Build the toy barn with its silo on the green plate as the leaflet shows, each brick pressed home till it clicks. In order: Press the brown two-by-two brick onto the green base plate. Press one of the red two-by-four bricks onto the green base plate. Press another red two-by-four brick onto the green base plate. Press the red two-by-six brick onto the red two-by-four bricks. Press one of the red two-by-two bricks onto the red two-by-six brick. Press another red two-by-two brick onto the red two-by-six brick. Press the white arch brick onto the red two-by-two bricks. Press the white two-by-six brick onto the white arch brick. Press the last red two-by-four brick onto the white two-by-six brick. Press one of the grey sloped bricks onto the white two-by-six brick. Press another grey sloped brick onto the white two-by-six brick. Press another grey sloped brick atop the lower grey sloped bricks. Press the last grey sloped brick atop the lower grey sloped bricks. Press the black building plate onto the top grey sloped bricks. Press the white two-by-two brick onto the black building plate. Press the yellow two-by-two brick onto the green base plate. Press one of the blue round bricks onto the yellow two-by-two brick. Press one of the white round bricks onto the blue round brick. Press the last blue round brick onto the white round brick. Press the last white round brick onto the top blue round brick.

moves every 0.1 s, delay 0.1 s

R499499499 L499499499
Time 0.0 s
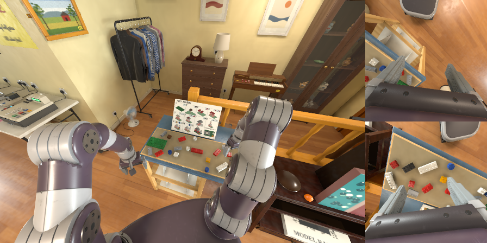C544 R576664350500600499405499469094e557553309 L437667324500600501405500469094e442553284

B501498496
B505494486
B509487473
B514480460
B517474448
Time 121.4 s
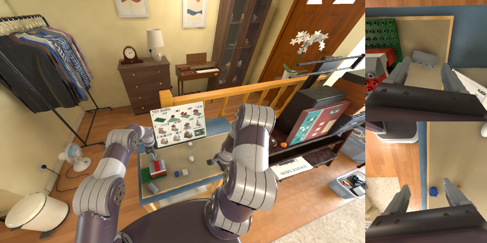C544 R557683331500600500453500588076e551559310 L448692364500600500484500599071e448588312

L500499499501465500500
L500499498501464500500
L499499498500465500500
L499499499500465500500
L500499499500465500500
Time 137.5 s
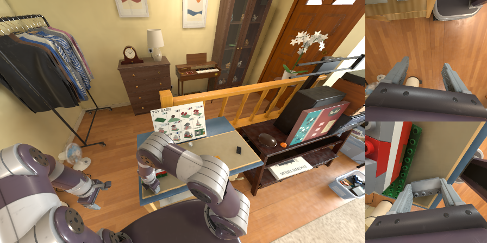C544 R459701311500600500579500439062e483579299 L395683292500600500504500400076e415561274

R501499499500500500490
R501493499
R501482499
R501467500500503500500
R502454500500509500500
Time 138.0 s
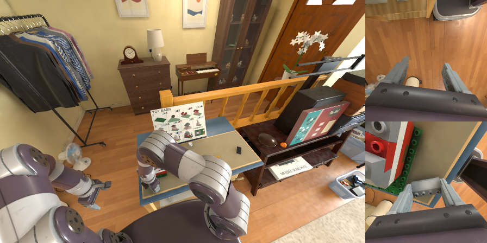C544 R459694311500600500578501438062e486573297 L396683292500600500504500400076e415561273

R504446504500515500500
R505443510499519499500 L501499499500500500500
R508448522499521499500
R512458535499522499500
R515473545500522499500
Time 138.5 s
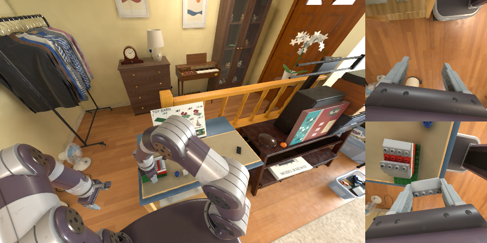C544 R460670318499600500558500418062e497559295 L395683292500600500504500400076e415562274

R517488552500521499500
R515505546501516500500
R510519532501510500500
R506521517501505500500
R503514506501502500500
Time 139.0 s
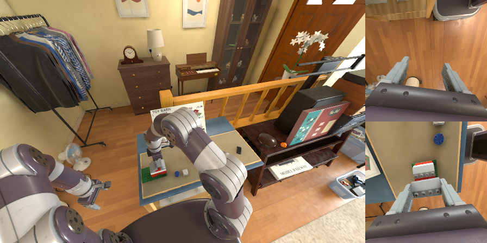C544 R466671339500600499532499405062e501562306 L395683292500600500504500400076e415562273

R502507501501501500500
hold
hold
hold
R501502498
R501505497500499500500
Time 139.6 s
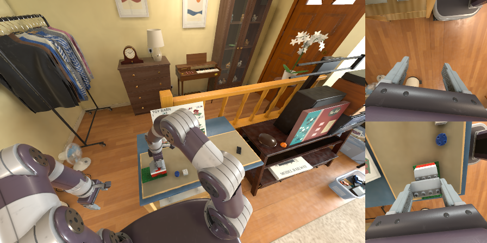C544 R466673339500600500532500405062e500563307 L395683292500600500504500400076e415562273

R501508497
R501510498
R500510499
R499509499
R500507499
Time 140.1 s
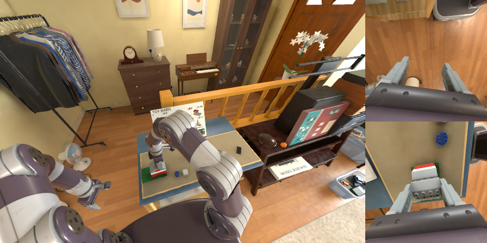C544 R466679339500600500532500405062e498566309 L395683292500600500504500400076e415562273

R501506499
R501506500
R501509499
R502512499499500500500
R502514499
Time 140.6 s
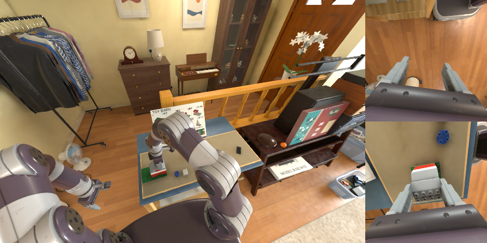C544 R466681339500600500532500405062e497568310 L395683292500600500504500400076e415562274

R502512499
R502511499
R502506499
R502501499
R502500499
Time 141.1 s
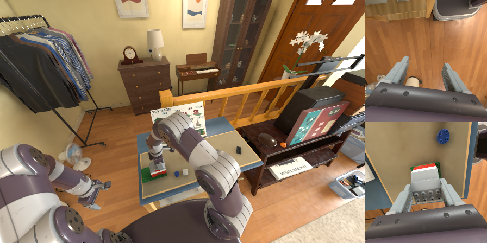C544 R466681339499600500532500405062e497568310 L395683292500600500504500400076e415562274

L501498500
hold
hold
R502499499499500499514
R502498499
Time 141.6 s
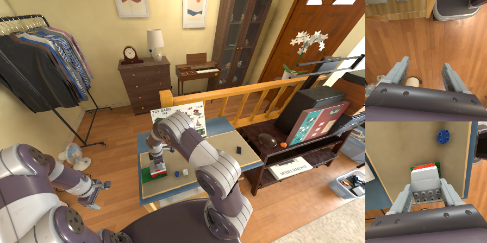C544 R466681339500600499532499405076e497568310 L395683292500600500504500400076e415561273

R501494500
R502490499
R508480500500501500500
R516473503500503500500
R534479509500510500500
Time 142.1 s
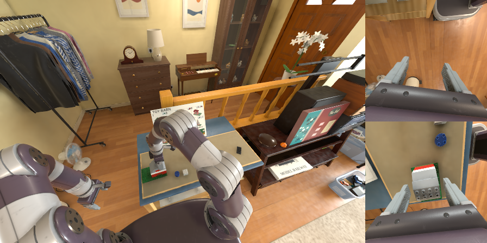C544 R468675339500600499531499405076e499565308 L395683292500600500504500400076e415561273

R551490513500517500500
R560500516500522500500
R561506516500524500500
R562509516500526499500
R562509516500528499500
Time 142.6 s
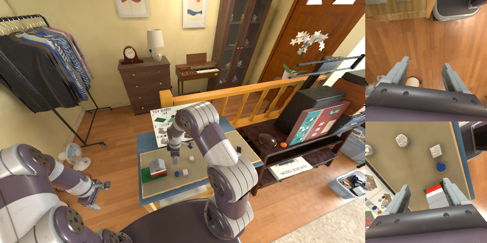C544 R494673347499600499498499400076e514559311 L395683292500600500504500400076e415561273

R562508516501529499500
R562508516501531499500
R563509515500532499500
R562509515500532499500
R563508516500533499500
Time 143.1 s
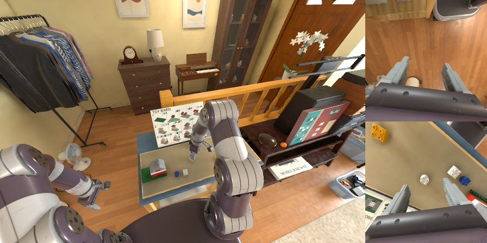C544 R528678357498600499442498419076e534561320 L395683292500600500504500400076e415561273

R562508516500533498500
R562509516501533498500
R562509516501533498500
R563508516501533499500
R562508516500532499500
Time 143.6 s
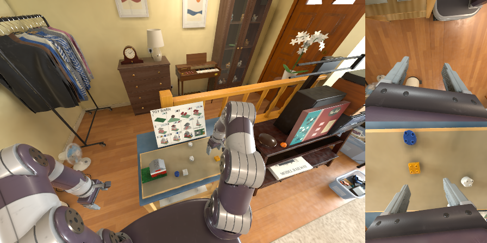C544 R559682366499600500407499465076e551568326 L395683292500600500504500400076e415561273

R562508516500531499500
R562508516500529499500
R562508516501527498500
R562508515501526498500
R561509515501523499500
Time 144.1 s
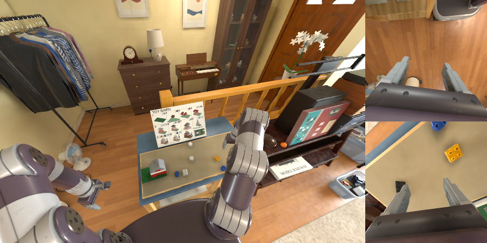C544 R590687375499600499401499515076e569580330 L395683292500600500504500400076e414561273

R557510514501520499500
R544514511501514499500
R529515507500508498500
R514510503
R505503501501501499500
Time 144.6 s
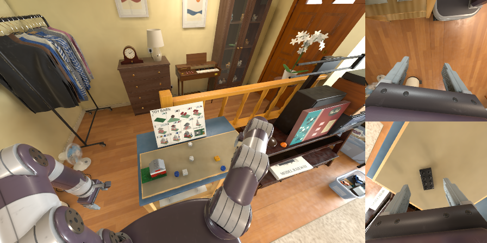C544 R609694380499600499407500536076e579595332 L395683292500600500504500400076e414561273

hold
hold
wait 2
R499499499
R498498499
hold
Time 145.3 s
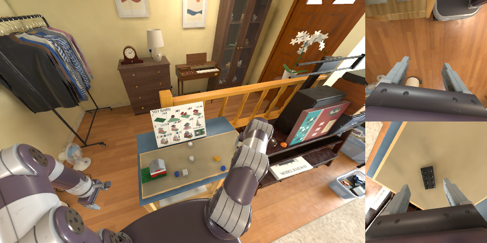C544 R610694380500600500407500536076e579595332 L395683292500600500504500400076e414561273

hold
hold
R497505500500500500470
R494512501
R495519500
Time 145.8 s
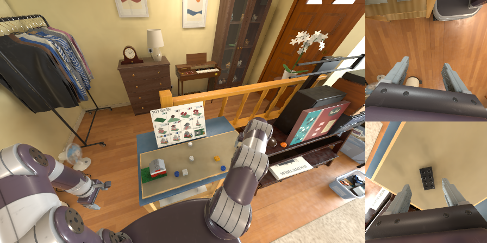C544 R608696380500600500407500536046e579597333 L395683292500600500504500400076e414561273

R498521500
R499516499
R500509499
hold
R500500499
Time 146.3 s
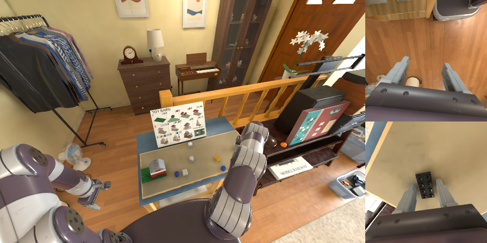C544 R608704380500600500407500536046e579602334 L395683292500600500504500400076e414561273

hold
R499499499
R499499499500499500460
R499498499500499500460
R500498499500500500469
hold
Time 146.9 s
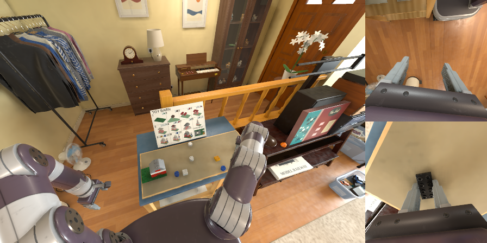C544 R608703380500600500406500535031e579602334 L395683292500600500504500400076e414561273

hold
hold
R498497499
R492489497
R484479494500499500500
R467476490500497500500
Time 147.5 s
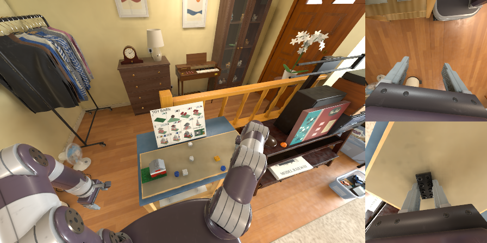C544 R605700380500600500406500535031e577597333 L395683292500600500504500400076e414561273

R451479486500495500500
R441483483500493500500
R439486482499492501500
R438488482499492501500
R438488482499492501500
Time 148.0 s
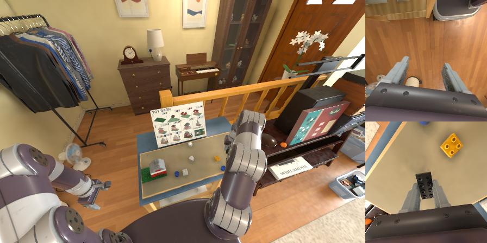C544 R577691372501600501403501524031e562579331 L395683292500600500504500400076e415561273

R438488482499491501500
R439488482499490501500
R438488482500490501500
R439488482500491502500
R439488482499490502500
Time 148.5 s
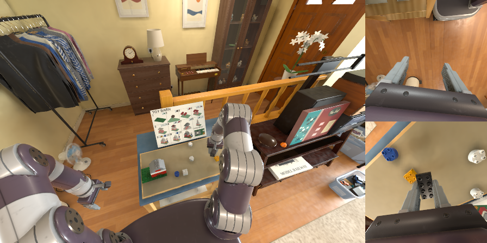C544 R549686363501600501400501509031e547569327 L395683292500600500504500400076e415561273

R439488482499490501500
R439488482499490501500
R439488482500490501500
R438488482500490502500
R439488482499490502500
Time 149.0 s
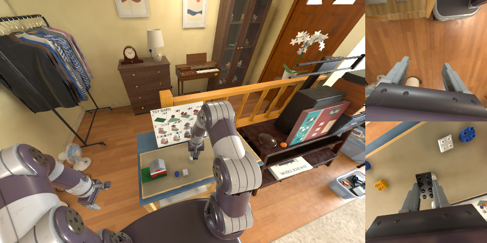C544 R515679353501600501400501490031e525562318 L395683292500600500504500400076e415561273

R439488482499491501500
R438487483499491501500
R439487483499492502500
R440488482499492502500
R439489482500492501500
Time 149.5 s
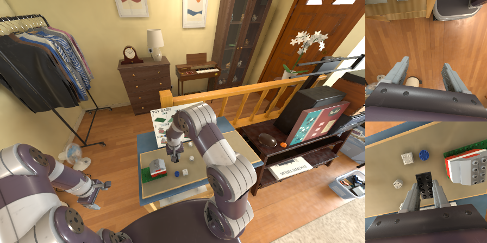C544 R487674345501600500403501477031e512560311 L395683292500600500504500400076e415561273

R441490483500493501500
R449497485499495501500
R462504489499497501500
R479507494
R493506498
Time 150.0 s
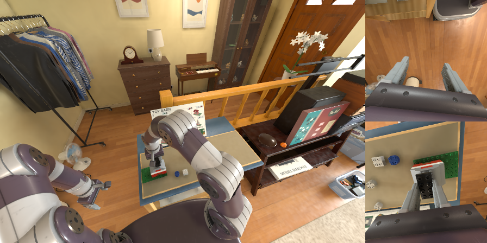C544 R462673338501600500405501468031e498564306 L395683292500600500504500400076e415561273

R500503499
hold
hold
hold
hold
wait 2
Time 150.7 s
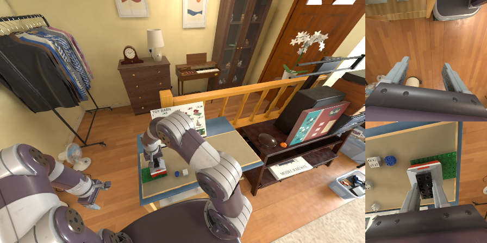C544 R462674337500600500405500468031e497565306 L395683292500600500504500400076e415561273

R503499499
hold
hold
hold
R500503500500499500500
R500507500
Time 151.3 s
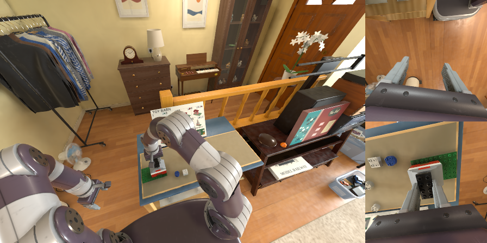C544 R462674338500600500405500467031e497565307 L395683292500600500504500400076e415561273

R500508500
R501507499
R501507499
R502508499
R501512499500500501500
